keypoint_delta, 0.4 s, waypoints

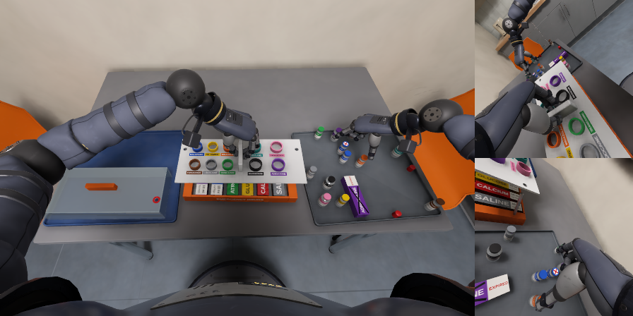R 355 555 393, 0 100 0, -76 0 65, 72, tips 15 -12 123, 15 105 124, 6 44 75, -10 41 66, -22 39 59. L 9 479 319, 2 100 0, -100 2 2, 7, tips 15 -35 124, 24 -57 125, 7 -57 125, -10 -42 56, -22 -42 51. Base. Head -1 58. Camera 1376, 0 85 53, 100 0 0

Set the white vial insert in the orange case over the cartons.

R500500500483500515518500484t500517502i500485502m500500500r500500500l500500500 L501513499506500502492500503t502483493i498509497m499509496r500500500l501501500 B500500500 E500500
